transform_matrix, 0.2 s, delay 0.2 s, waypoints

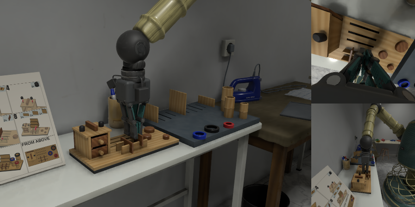R 613 215 62, 0 0 -100, -11 -99 0, 3. Camera 20 766 377, 65 -71 -28, -73 -68 2
matrix: 0.994 -0.111 -0.004 0.613 -0.111 -0.994 0.003 0.215 -0.005 -0.003 -1.000 0.062; gripper: 0.003

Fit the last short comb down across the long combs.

matrix: 0.993 -0.120 0.004 0.608 -0.120 -0.993 -0.007 0.215 0.005 0.007 -1.000 0.060; gripper: 0.001
